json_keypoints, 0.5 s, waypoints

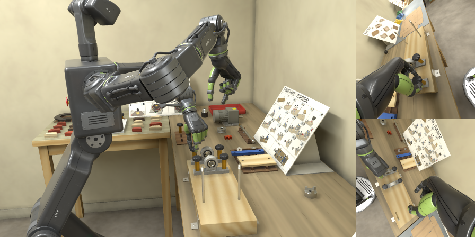R 384 -301 1169, -33 -10 -94, 90 27 -34, 26, tips 15 18 124, 15 75 126, 7 44 74, -10 40 66, -22 39 60. L 365 -121 935, 1 0 -100, -7 100 0, 12, tips 19 -28 124, 15 -66 125, 7 -45 62, -10 -43 56, -22 -42 51. Base. Camera -38 -1180 1407, 30 91 -29, 95 -32 -5
{"right": {"points": [423.4, -289.2, 1282.0, 363.5, -307.6, 1177.1, 405.1, -295.1, 1161.3], "thumb": [15.0, 18.4, 124.2], "index": [14.8, 75.4, 125.8], "middle": [6.6, 43.9, 73.9], "ring": [-9.8, 40.0, 65.8], "little": [-21.5, 38.8, 59.6]}, "left": {"points": [364.1, -120.6, 1055.1, 363.9, -104.8, 935.1, 366.1, -136.8, 935.1], "thumb": [19.0, -28.5, 123.8], "index": [15.4, -65.9, 124.6], "middle": [6.6, -45.3, 62.2], "ring": [-10.1, -42.6, 55.9], "little": [-21.7, -41.7, 51.3]}, "base": [0.0, 0.0, 0.000]}

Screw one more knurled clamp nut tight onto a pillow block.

{"right": {"points": [424.4, -289.1, 1281.7, 364.4, -307.6, 1176.8, 406.0, -295.1, 1161.0], "thumb": [15.2, 18.5, 124.2], "index": [14.8, 75.2, 125.8], "middle": [6.6, 43.8, 73.5], "ring": [-9.8, 40.0, 65.5], "little": [-21.4, 38.8, 59.6]}, "left": {"points": [366.2, -120.1, 1055.0, 368.2, -110.6, 935.0, 364.9, -130.4, 935.0], "thumb": [12.4, -51.1, 115.6], "index": [18.7, -45.6, 117.6], "ring": [-10.6, -42.1, 56.3], "little": [-21.3, -41.7, 51.3]}, "base": [0.1, 0.2, 0.001]}
